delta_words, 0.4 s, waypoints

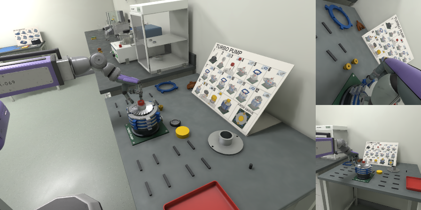R -141 399 682, 15 94 -31, 93 -3 36, 10, tips 15 26 121, 15 69 123, 7 33 76, -8 29 69, -18 31 60. Base. Camera 516, -6 54 84, 99 11 0

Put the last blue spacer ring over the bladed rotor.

R right 24 up 9 away 56 tipaway 3 cw 1 tipleft 2 open 19t500487502i500513500m500503509r499502508l500500508 B500500500
